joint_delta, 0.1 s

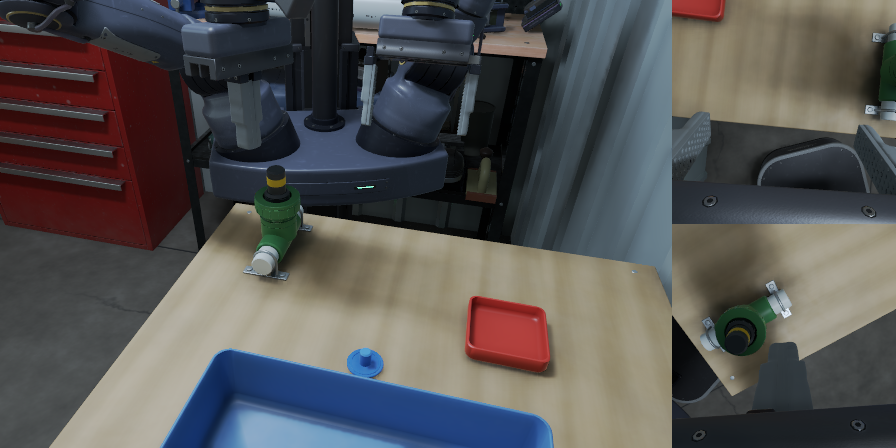R joints 26 49 88 87 -66 103 -170, 476 -127 183, 13 2 -99, 73 -68 9, 0. L joints -3 8 33 112 -33 54 -149, 411 77 169, 37 -13 -92, -32 -95 0, 110. Torso joints 440. Camera 1014 -87 433, -82 9 -57, 10 99 2

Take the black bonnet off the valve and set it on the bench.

R489496485519516494574540 L511489497506510496482500
